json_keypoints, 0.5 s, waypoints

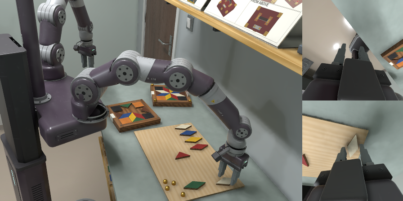R 411 -574 36, 0 0 -100, 8 -100 0, 43. L 325 369 160, 1 0 -100, 30 -95 0, 42. Base. Camera -314 -972 756, 56 67 -48, 79 -61 6
{"right": {"points": [410.6, -573.8, 156.3, 408.3, -542.1, 36.3, 413.3, -605.1, 36.2]}, "left": {"points": [323.7, 368.8, 279.8, 334.4, 339.2, 159.9, 316.0, 398.3, 159.6]}, "base": [0.0, 0.0, 0.000]}

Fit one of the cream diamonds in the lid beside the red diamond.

{"right": {"points": [410.4, -574.0, 144.2, 407.9, -541.9, 24.4, 413.0, -604.9, 24.1]}, "left": {"points": [323.8, 368.9, 279.7, 334.5, 339.2, 159.9, 316.1, 398.3, 159.6]}, "base": [0.2, -0.3, 0.000]}
